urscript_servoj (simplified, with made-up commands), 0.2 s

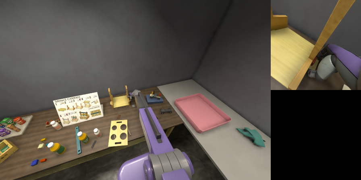R joints 8 74 188 23 -40 -19, 796 -31 29, -1 21 -98, 100 2 0, 19, tips 20 19 122, 16 74 123, 7 32 70, -8 29 64, -17 31 57. Torso joints 691. Base. Camera 36 145 897, 70 -23 -67, -31 -95 0
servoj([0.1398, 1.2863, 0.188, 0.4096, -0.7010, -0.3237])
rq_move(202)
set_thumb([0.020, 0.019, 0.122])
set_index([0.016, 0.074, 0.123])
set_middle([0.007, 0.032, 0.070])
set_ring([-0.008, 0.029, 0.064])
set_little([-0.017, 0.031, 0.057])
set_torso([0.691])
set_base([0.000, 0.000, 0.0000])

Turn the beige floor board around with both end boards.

servoj([0.1560, 1.2957, 0.211, 0.5084, -0.7766, -0.5162])
rq_move(243)
set_thumb([0.021, 0.053, 0.110])
set_index([0.020, 0.039, 0.112])
set_ring([-0.008, 0.029, 0.063])
